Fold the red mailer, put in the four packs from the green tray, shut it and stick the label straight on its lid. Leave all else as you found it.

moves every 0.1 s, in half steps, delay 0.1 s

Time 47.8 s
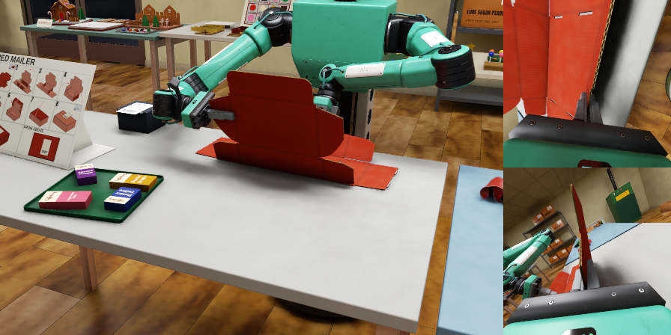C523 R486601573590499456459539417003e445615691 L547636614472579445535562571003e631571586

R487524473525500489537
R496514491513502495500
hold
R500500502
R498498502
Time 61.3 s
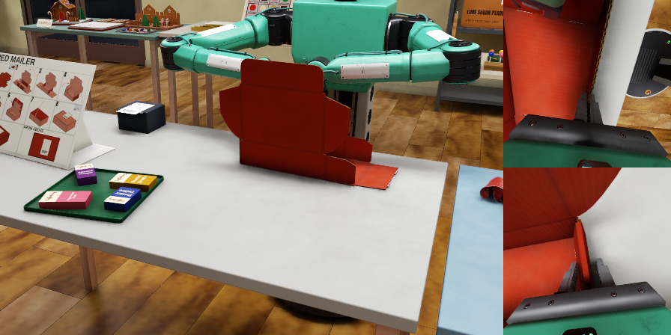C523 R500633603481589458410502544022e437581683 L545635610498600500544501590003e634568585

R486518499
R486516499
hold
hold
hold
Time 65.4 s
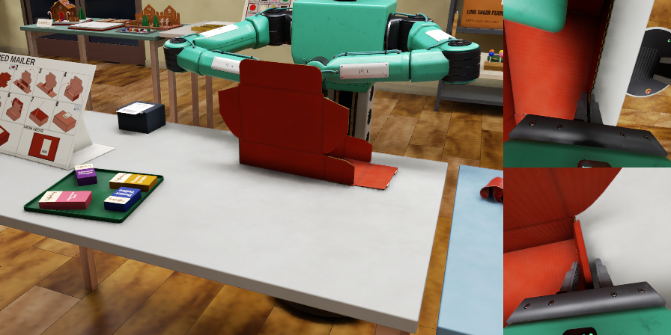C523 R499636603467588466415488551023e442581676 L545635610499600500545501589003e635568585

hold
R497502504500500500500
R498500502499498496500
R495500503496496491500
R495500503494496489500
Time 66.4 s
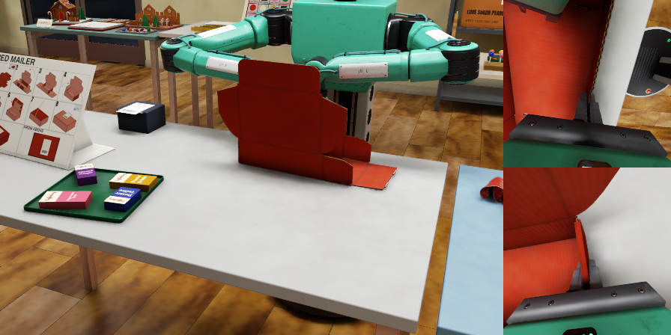C523 R498635604480589460411501546009e437583683 L545634610499600500545501589003e634568585

hold
R498502500500500500507
R500508500
R500516502
R500526502
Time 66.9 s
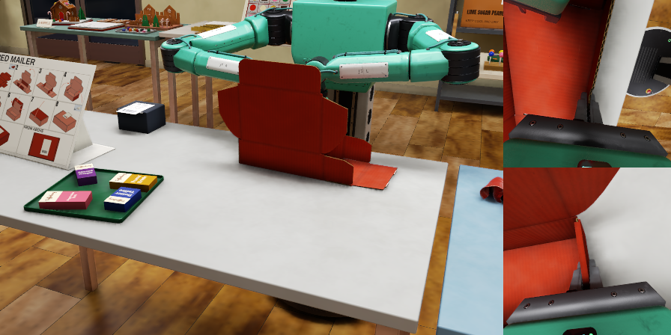C523 R498636603479589459411501546009e437583683 L545635610499600500545501589003e634568585

R498532502500500500507e502510500
R498536500
R498536502
R498540502
R496546499
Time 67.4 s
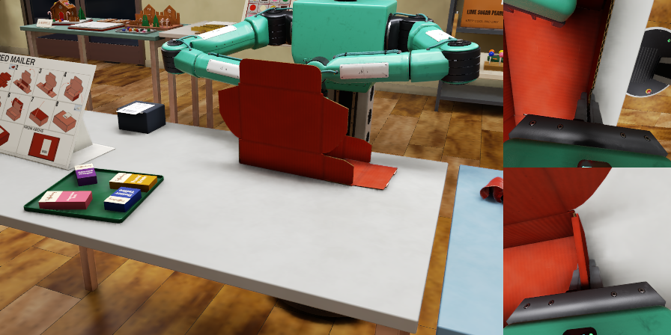C523 R499639604481590461411501546010e438584683 L545635610498600500545501589003e634568585

R496550499
hold
hold
R495534497
R495520497
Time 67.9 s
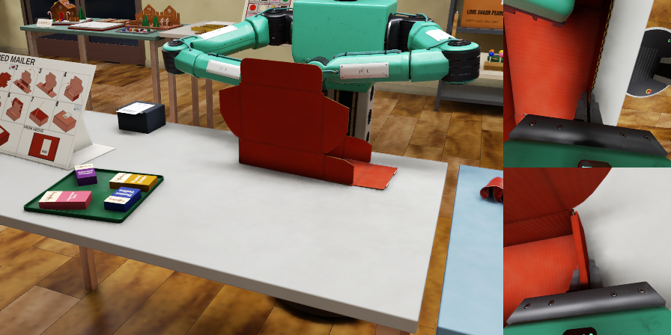C523 R499640604481591462411501546010e438585683 L545635610498600500545501589003e634569585

R495508497
R495496497
R496494497
hold
hold
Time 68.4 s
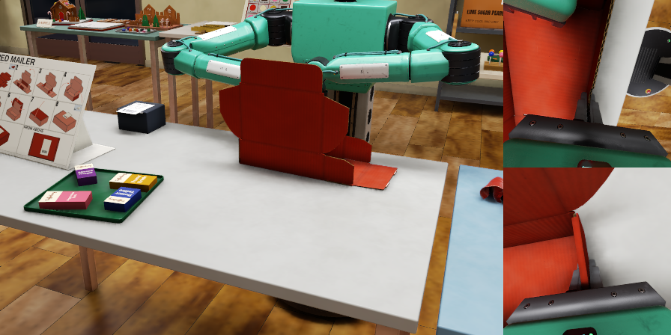C523 R499639603480590460411501546010e438585683 L545635610499600500545501589003e635568585

hold
R498498502498500502490 L504498501502498500537
hold
hold
R500500500
L509498498
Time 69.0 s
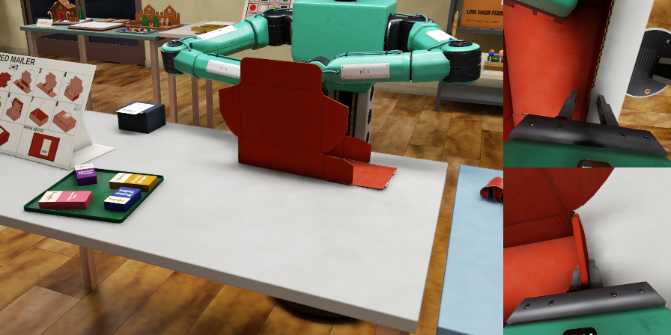C523 R498639604480589460411501546009e437585684 L545635610498600501544500590040e635569585

L523496488
L546494473500500498505
L573490454498502498500e574490505
L592488441498502500508e600488510
L603486436e612490519
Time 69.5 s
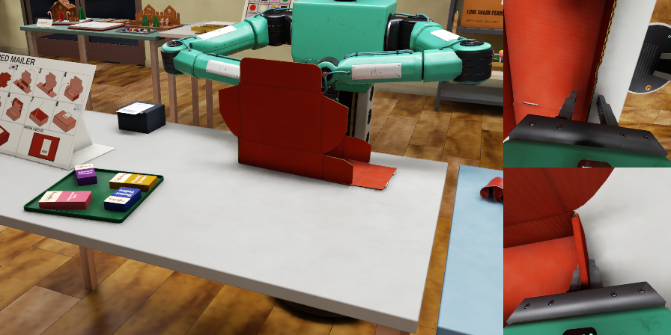C523 R498639603480590460411501546009e437585684 L554634604499600501545500589040e645568586

L593488435500502498510e596494522
L567490434e562496517
L523494439e517496506
Re500498498 L478494448498500500500
L444496464
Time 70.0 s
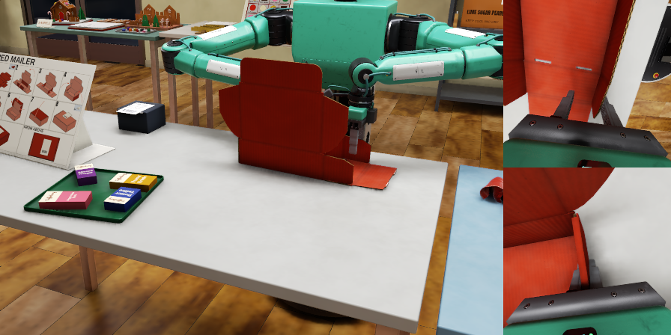C523 R498639603480589460411501546009e437585684 L573631587499600501546500589050e665565590

L428498483
L430500512
L441498537
L462498553
L485498560
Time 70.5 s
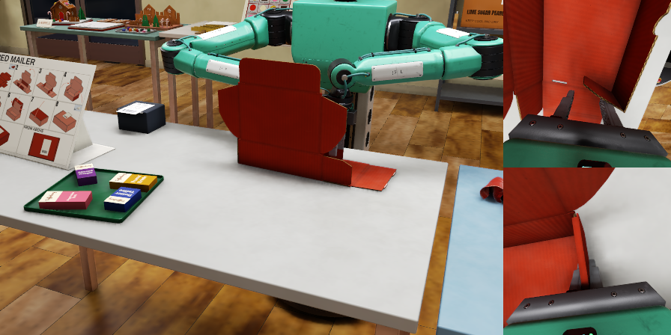C523 R498639603480590461412501547009e437584683 L557631585500600500546500589050e650565586

L498498549
L503498525
L507498497504500503491
L514498470506500509500
L529500441512500521460
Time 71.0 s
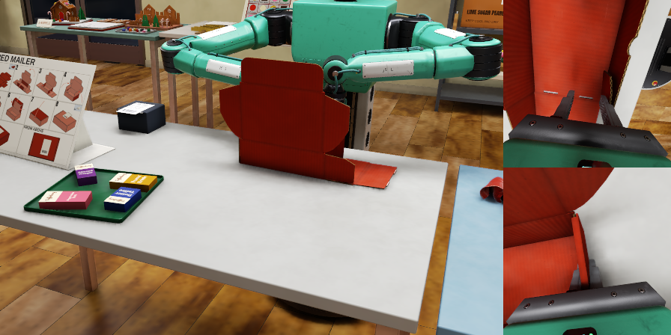C523 R498639604481590460411501545009e437584684 L556631594499600500546500589049e648566586

L544500413517500534460
L558502400523500546500e615542534
L564502399527500555500e612546542
L555502401527500557500
L537504399524500552500
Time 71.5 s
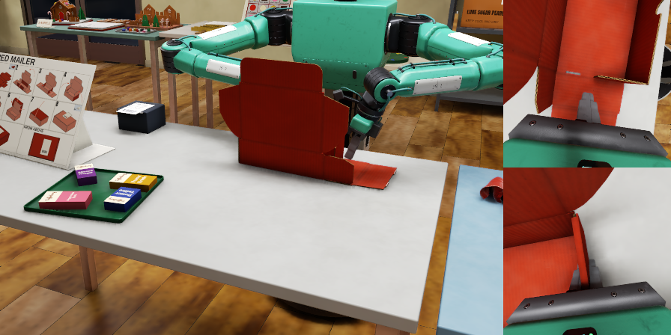C523 R498639603480590460411501546009e437584684 L568631569462590520546499589000e676577595

L506506401520500541500
L473510403514500530500
L442512433508500520500e418530473
L421512479504498511500e425516476
L428508520500488502500
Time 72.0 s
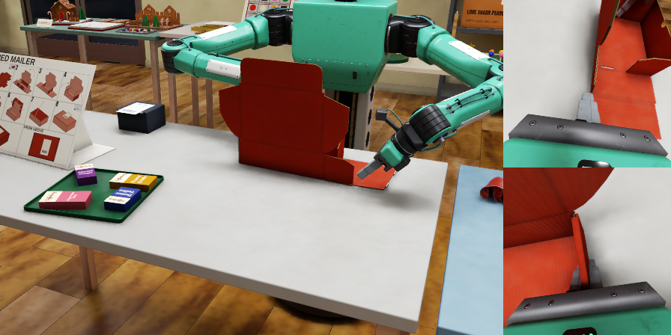C523 R498639603480590460411501546009e437584684 L564634546437571532546500589000e665586592

L458502544496472497500
L493498552497454493500
L512494551498442491500
L513492548498436489500
L507490544500436490500
